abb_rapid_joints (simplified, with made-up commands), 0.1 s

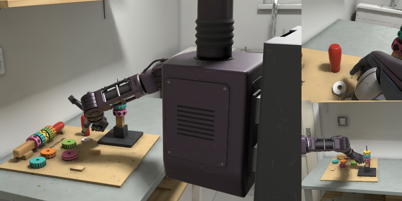R joints 79 39 -103 66 39 -69 149, 655 -347 54, 54 1 -84, 1 -100 0, 26, tips 13 13 104, 13 66 105, 5 37 63, -8 34 56, -18 33 50. Torso joints 661. Base. Camera -188 607 541, 50 -82 -29, -86 -51 -2
MoveAbsJ [78.8,39.5,-103.4,66.2,38.5,-69.2,148.9], v10, fine, tool0;
g_MoveTo 25.5;
Set_thumb [12.5,13.1,104.1];
Set_index [12.7,65.7,105.1];
Set_middle [5.3,36.7,62.8];
Set_ring [-8.2,33.7,55.8];
Set_little [-18.0,32.5,49.8];
Set_torso [661.3];
Set_base [0.0,0.0,0.0];

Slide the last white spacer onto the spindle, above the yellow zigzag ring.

MoveAbsJ [78.1,38.5,-103.3,64.0,38.5,-68.0,148.6], v100, fine, tool0;
Set_thumb [12.6,13.0,104.1];
Set_index [12.7,65.9,105.1];
Set_middle [5.3,36.7,62.9];
Set_ring [-8.2,33.8,56.0];
Set_little [-17.9,32.5,49.6];
Set_base [0.1,-0.2,0.0];
